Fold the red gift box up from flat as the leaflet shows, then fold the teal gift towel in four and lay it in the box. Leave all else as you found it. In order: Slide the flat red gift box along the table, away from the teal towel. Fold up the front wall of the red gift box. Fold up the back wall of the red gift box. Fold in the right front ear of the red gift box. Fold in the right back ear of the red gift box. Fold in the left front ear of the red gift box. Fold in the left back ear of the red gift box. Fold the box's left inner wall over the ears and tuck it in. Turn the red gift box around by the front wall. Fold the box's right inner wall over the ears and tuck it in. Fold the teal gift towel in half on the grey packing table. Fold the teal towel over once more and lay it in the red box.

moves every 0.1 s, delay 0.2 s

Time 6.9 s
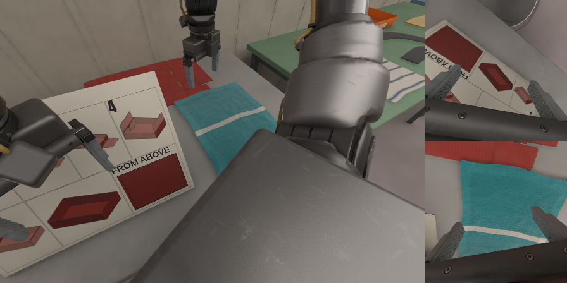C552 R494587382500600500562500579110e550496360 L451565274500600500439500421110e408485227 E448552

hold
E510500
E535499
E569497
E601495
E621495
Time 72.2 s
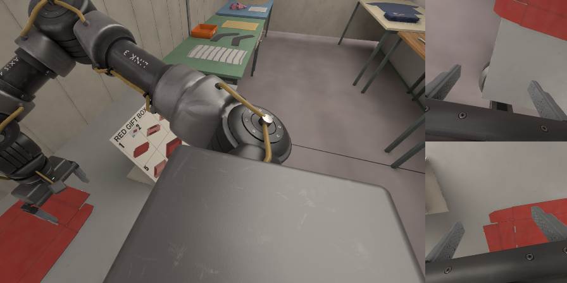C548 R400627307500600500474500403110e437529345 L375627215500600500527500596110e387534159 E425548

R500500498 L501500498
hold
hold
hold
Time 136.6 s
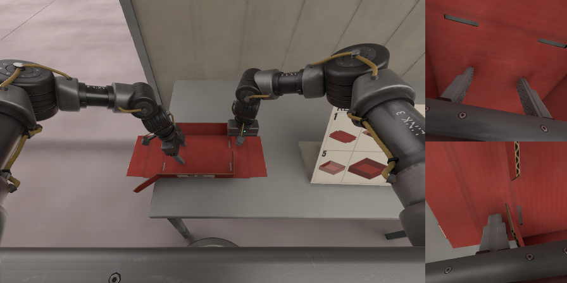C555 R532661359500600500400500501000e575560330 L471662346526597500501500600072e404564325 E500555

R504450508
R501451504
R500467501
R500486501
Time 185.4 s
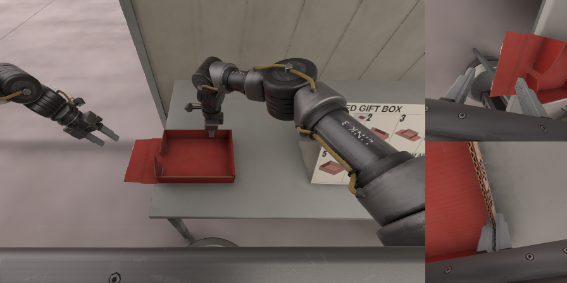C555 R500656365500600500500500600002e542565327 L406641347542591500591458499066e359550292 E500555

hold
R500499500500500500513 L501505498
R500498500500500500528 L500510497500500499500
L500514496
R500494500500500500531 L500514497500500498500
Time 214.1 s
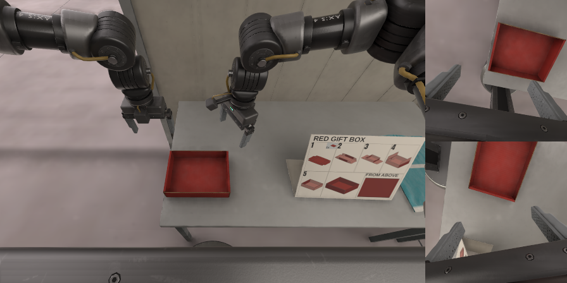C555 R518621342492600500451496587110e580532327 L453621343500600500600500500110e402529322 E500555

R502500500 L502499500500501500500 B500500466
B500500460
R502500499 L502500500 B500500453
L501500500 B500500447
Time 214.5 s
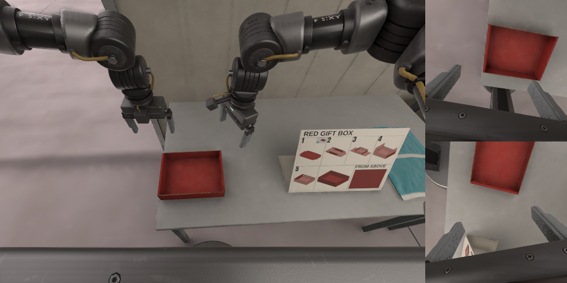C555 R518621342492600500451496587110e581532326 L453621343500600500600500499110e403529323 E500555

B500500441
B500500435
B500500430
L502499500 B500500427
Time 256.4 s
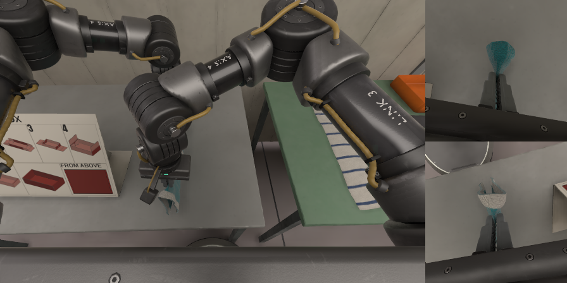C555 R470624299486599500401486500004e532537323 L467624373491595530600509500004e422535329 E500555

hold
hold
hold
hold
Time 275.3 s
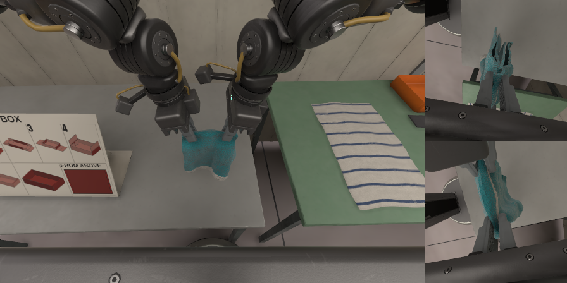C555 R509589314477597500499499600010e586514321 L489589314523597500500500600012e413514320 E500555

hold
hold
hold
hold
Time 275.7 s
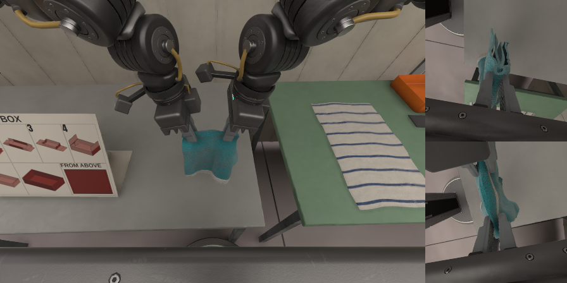C555 R510588313477597500499500600010e586513320 L490588313523597499500501600012e413514320 E500555

hold
hold
hold
hold
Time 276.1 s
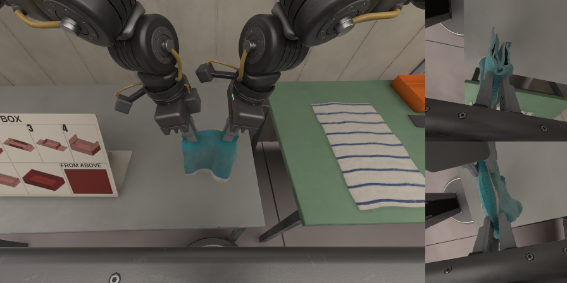C555 R510588314477597500499500600010e586513320 L490588313523597500500500600012e413514320 E500555

hold
hold
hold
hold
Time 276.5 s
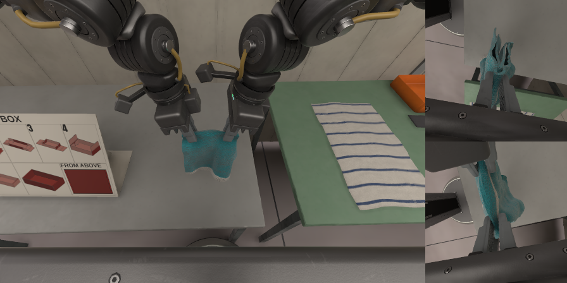C555 R510588314477597500499500600010e586513320 L490588313523597500500500600012e413514320 E500555

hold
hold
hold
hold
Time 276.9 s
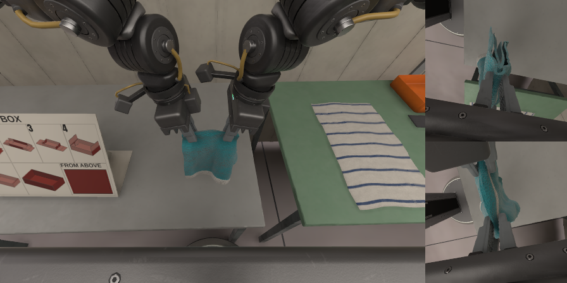C555 R510588313477597500499500600010e586513320 L490588313523597500500500600012e413514320 E500555

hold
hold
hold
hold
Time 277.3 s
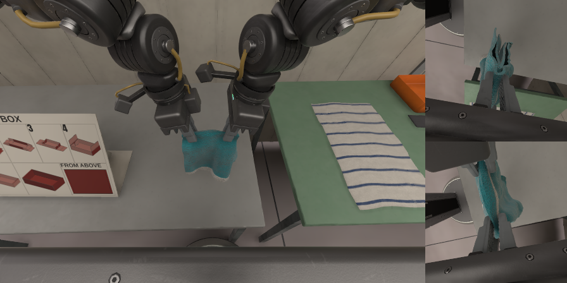C555 R510588313477597500499500600010e586513320 L490588313523597500500500600012e413514320 E500555

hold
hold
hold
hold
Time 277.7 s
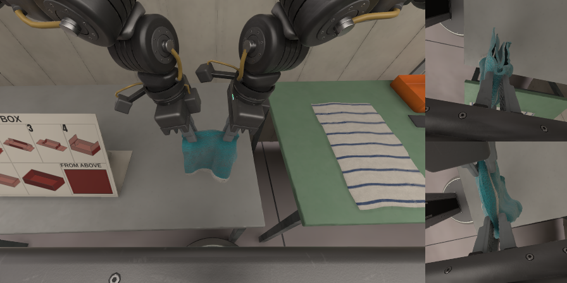C555 R510588313477597500499500600010e586513320 L490588313523597500500500600012e413514320 E500555

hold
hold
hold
B500500503
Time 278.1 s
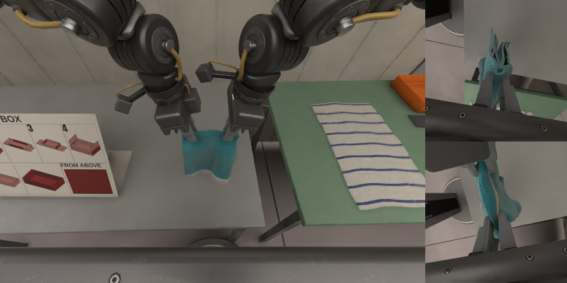C555 R510588313477597500499500600010e586513320 L490588313523597500500500600012e413514320 E500555

B499500510
B499500522
B498500535
R498500499 B498500547
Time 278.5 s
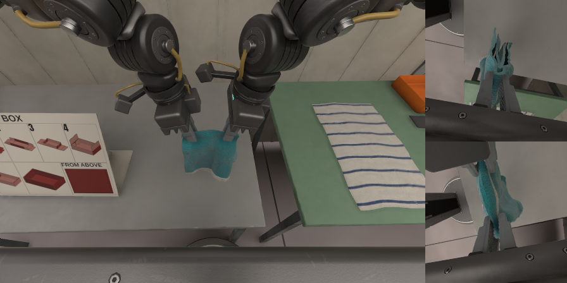C555 R510588313477597500499500600010e586513320 L490588313523597500500500600012e413514320 E500555

L497500499 B497500557
B497500565
B496500572
R500499499 B495500578
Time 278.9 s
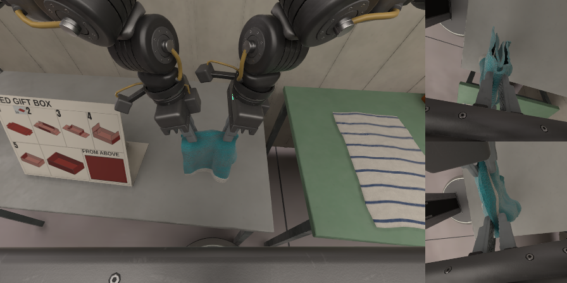C555 R510588313477597500500500600010e584513322 L490588313523597499500500600012e411514318 E500555

B495500582
R499499499 B496500583
B496500582
B496500577
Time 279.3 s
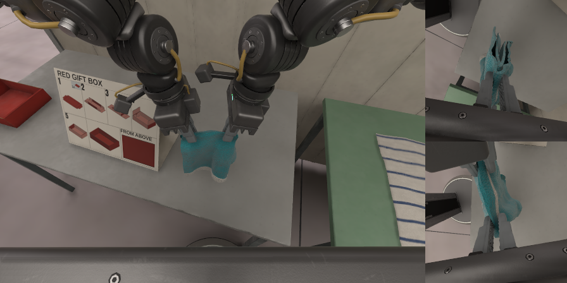C555 R510588313477597500500500600010e583513323 L490588313523597500500500600012e410514317 E500555

L500499500 B496500573
B496500566
B496500558
B497500547
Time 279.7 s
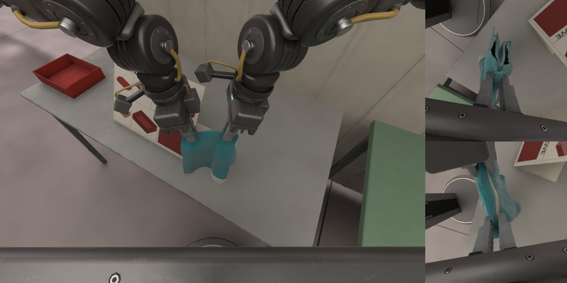C555 R509588313477597500500500600010e584513322 L489588313523597499500500600012e411514318 E500555

R502500500 L501500500 B498500537
B499500524
B500500511
R503500500 L502500500 B500500503
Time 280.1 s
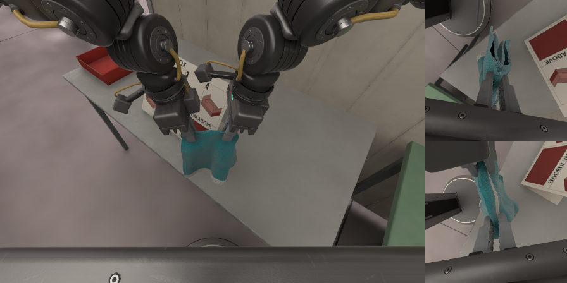C555 R510588313477597500500500600010e586513321 L490588313523597500500500600012e413514320 E500555

B500500501
B500500503
B500500505
B499500507
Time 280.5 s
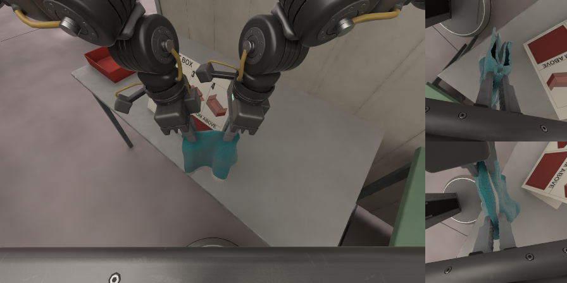C555 R510588313477597500500500600010e586513320 L490588313523597500500500600012e413514320 E500555

B499500508
B499500510
B500500511
B499500512
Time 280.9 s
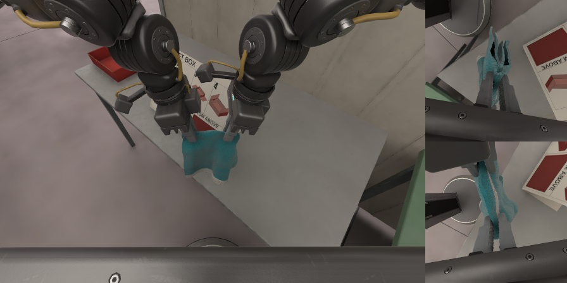C555 R510588313477597500500500600010e586513321 L490588313523597500500500600011e413514320 E500555

B499500513
B499500515
B500500516
B499500517
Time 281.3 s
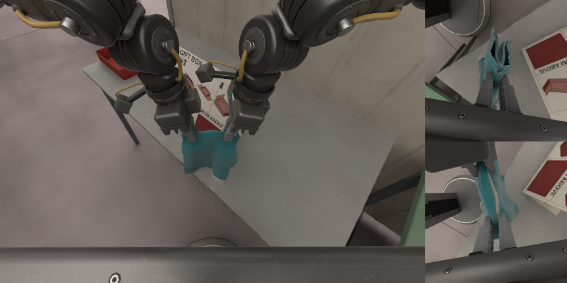C555 R510588313477597500500500600010e586513321 L490588313523597500500500600011e413514320 E500555

B499500517
B499500518
B499500518
B499500519
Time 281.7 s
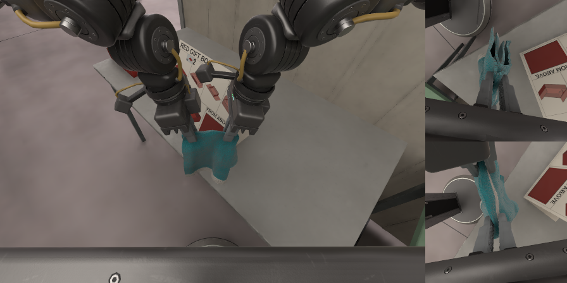C555 R510588313477597500500500600010e586513321 L490588313523597500500500600011e413514319 E500555

B499500519
B499500519
B499500518
B499500518
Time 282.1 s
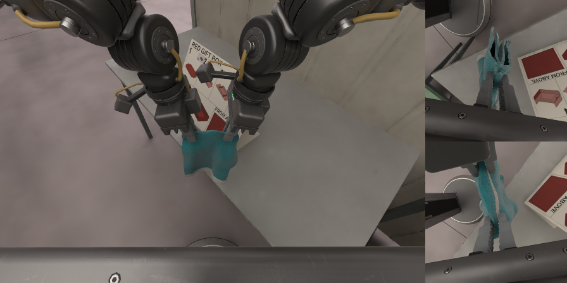C555 R510588313477597500500500600010e586513321 L490588313523597500500500600011e413514319 E500555

B499500518
B499500518
B499500516
B499500515
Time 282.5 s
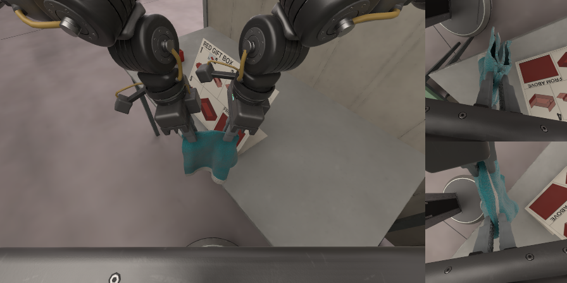C555 R510588313477597500500500600010e586513321 L490588313523597500500500600011e413514320 E500555

B499500515
B499500514
B499500513
B500500511
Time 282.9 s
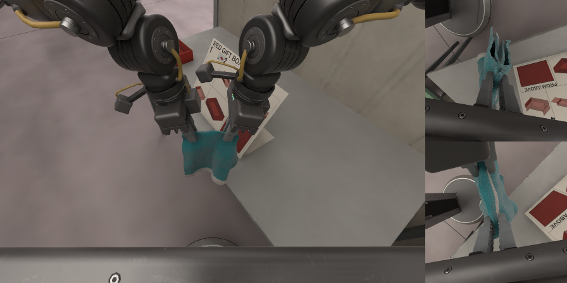C555 R510588313477597500500500600010e586513321 L490588313523597500500500600011e413514320 E500555

B500500510
B500500509
B499500507
B499500506
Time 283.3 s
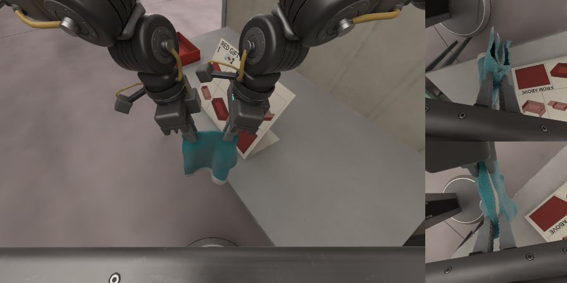C555 R510588313477597500500500600010e586513321 L490588313523597500500500600011e413514320 E500555

B500500504
hold
hold
hold
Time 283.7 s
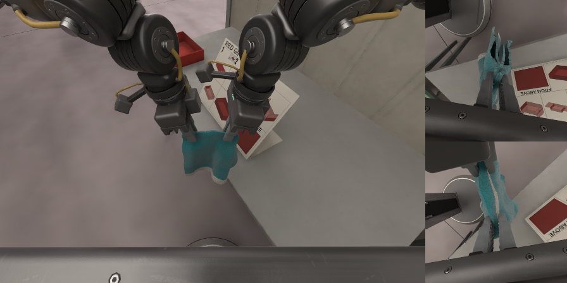C555 R510588313477597500500500600010e586513321 L490588313523597500500500600011e413514320 E500555

hold
hold
hold
R500500500 L500500500
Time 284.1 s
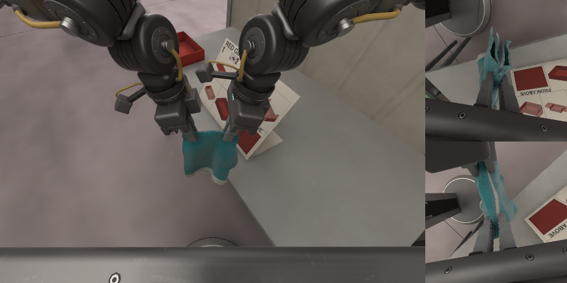C555 R510588313477597500500500600010e586513320 L490588313523597500500500600011e413514320 E500555

hold
hold
hold
hold
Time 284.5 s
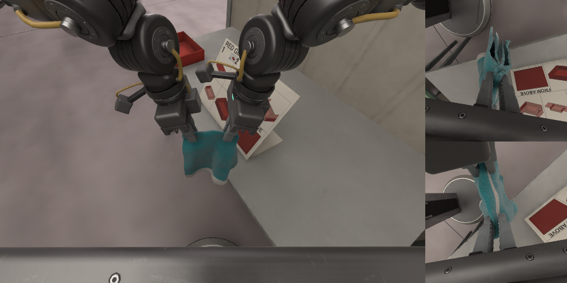C555 R510588313477597500500500600010e586513320 L490588313523597500500500600011e414514320 E500555

hold
hold
hold
hold
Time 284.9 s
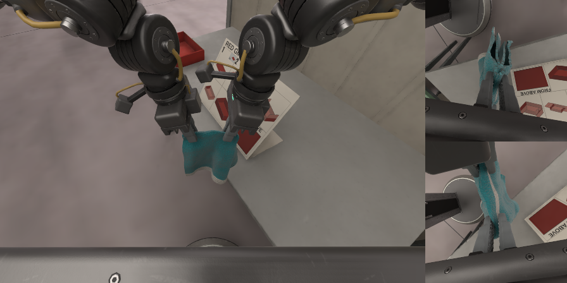C555 R510588313477597500500500600010e586513320 L490588313523597500500500600011e414514320 E500555

hold
hold
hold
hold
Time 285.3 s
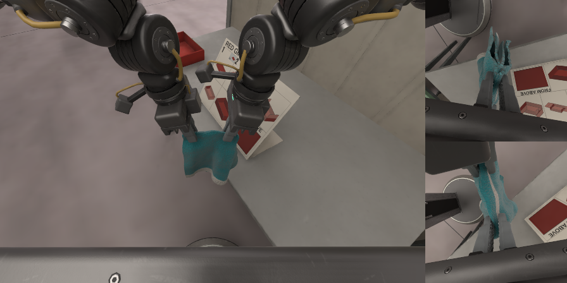C555 R510588313477597500500500600010e586513320 L490588313523597500500500600011e414514320 E500555

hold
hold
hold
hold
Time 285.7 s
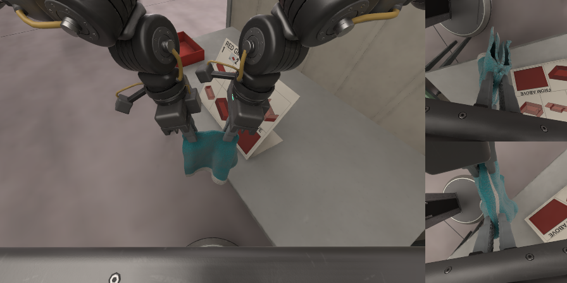C555 R510588313477597500500500600010e586513320 L490588313523597500500500600011e414514320 E500555

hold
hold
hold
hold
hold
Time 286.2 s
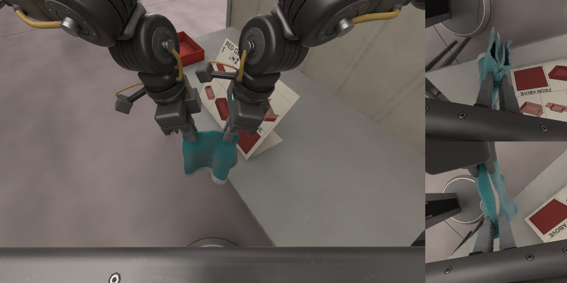C555 R510588313477597500500500600010e586513320 L490588313523597500500500600011e414514320 E500555

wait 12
B497500500
B486500500
B469500500
B454500500
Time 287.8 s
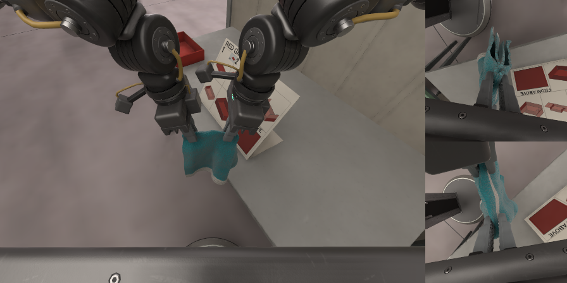C555 R510589313477597500500500600010e586513319 L490588313523597499500501600011e414514318 E500555

B447500501
R500497492 L500497492 B445500501
B450500501
B462500500
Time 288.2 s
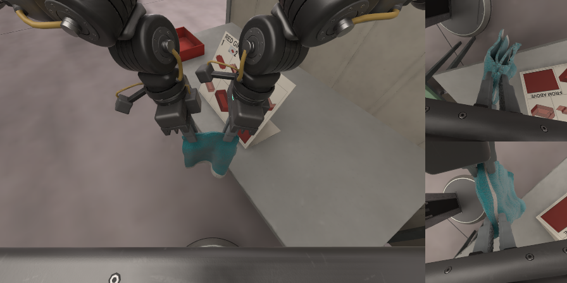C555 R510588314477597500500500600010e586513318 L490588313523597500500500600011e413514318 E500555

B479500500
B494500504
B501500514
B501500528
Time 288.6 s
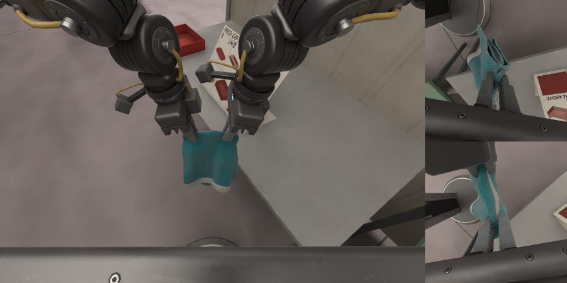C555 R510588314477597501500499600010e586513322 L490588314523597500500500600011e413514321 E500555

B500500543
R497499497 L497499497 B500500556
B500500566
L498500500 B500500572
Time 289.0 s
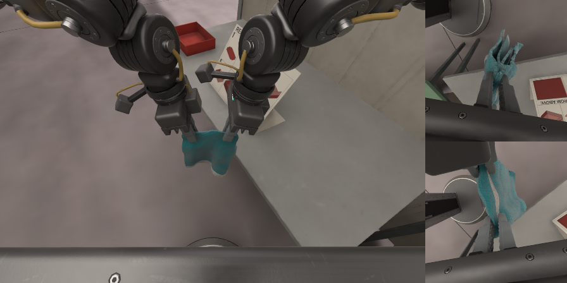C555 R510589313477597500500500600010e586513320 L490588313522597499500501600011e413514319 E500555

L499500501 B500500576
B500500578
R500499499 B500500576
B500500572
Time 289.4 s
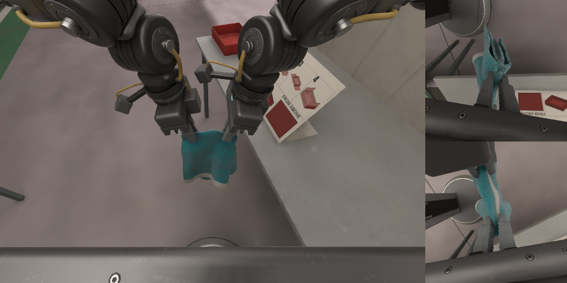C555 R509589313477597500500500600010e583513322 L490588313523597499500501600011e410514317 E500555

L500500499500500500495 B500500565
L500500500500500500495 B500500555
L501500500500500500495 B500500543
B500500529
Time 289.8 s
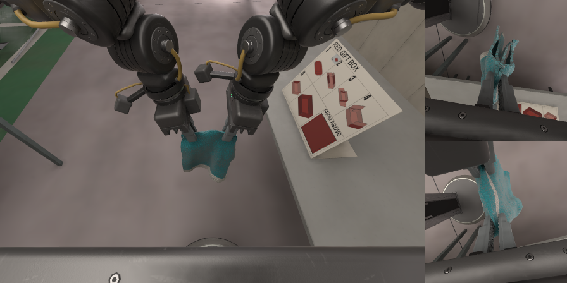C555 R509588313477597500500500600010e584513322 L490588313523597500500500600009e412514319 E500555

B500500514
R503500499 L502500500 B502500504
B505500500
B511500499
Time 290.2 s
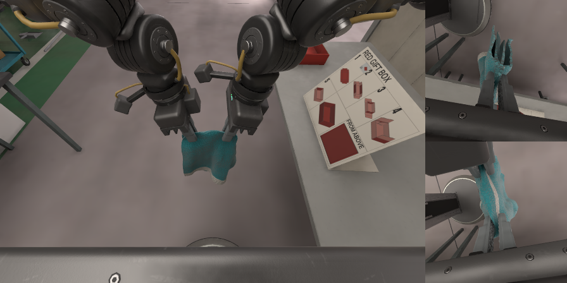C555 R509588313477597500500500600009e586513321 L490588313523597500500500600008e413514320 E500555

B516500499
B522500499
R500500502 B527500500
B532500500
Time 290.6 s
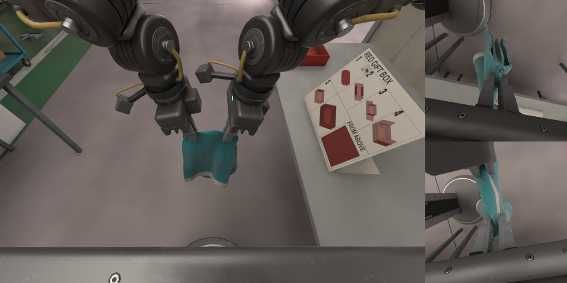C555 R510588313477597500500500600009e586514322 L490588313523597500500500600008e413514322 E500555

B536500499
B541500499
B546500499
B550500500
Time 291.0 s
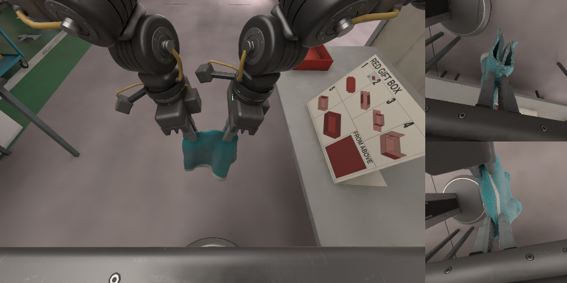C555 R510588314477597500500500600009e586514323 L490588313523597500500500600008e413514323 E500555

B554500499
B557500499
B561500499
B565500500
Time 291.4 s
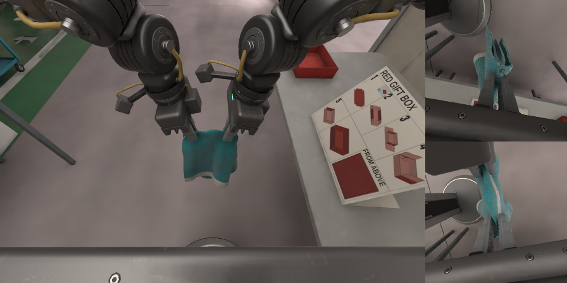C555 R510588313477597500500500600009e586513323 L490588313523597500500500600008e414514323 E500555

B568500500
L499500501 B570500499
B573500499
B575500499
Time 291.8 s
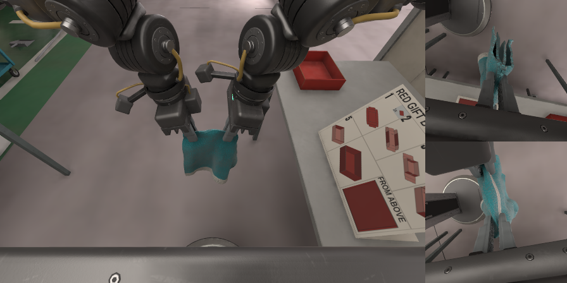C555 R510588313477597500500500600009e586513324 L490588313523597500500500600008e413514324 E500555

B577500499
B578500499
B578500499
B579500499
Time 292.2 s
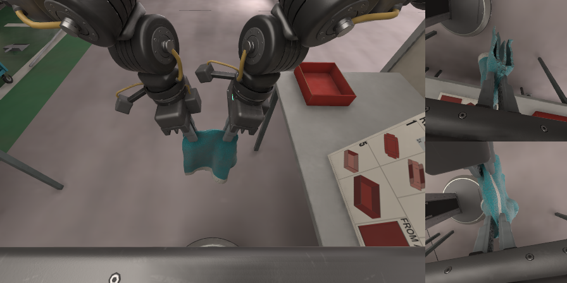C555 R510588313477597500500500600009e586514324 L490588313523597500500500600008e413514324 E500555

B579500499
B579500500
B578500500
B577500499
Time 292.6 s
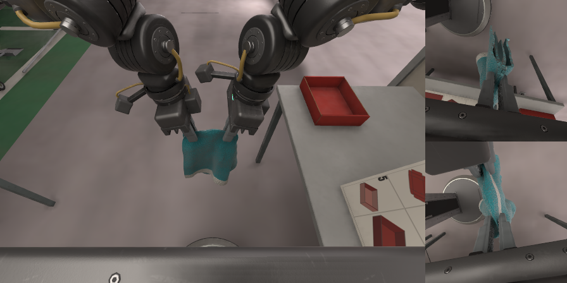C555 R510588313477597500500500600009e586513324 L490588313523597500500500600008e413514324 E500555

B577500499
B575500499
B572500499
B571500499
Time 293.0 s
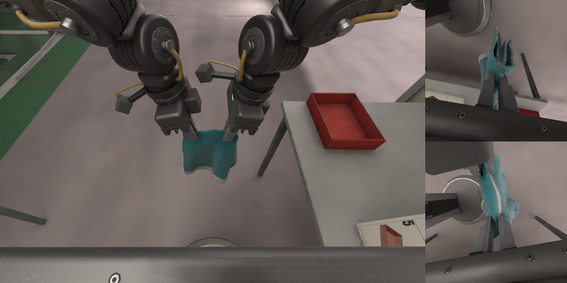C555 R510588313477597500500500600009e586513321 L490588313523597500500500600008e413514320 E500555

B568500499
B565500500
B562500500
B558500500
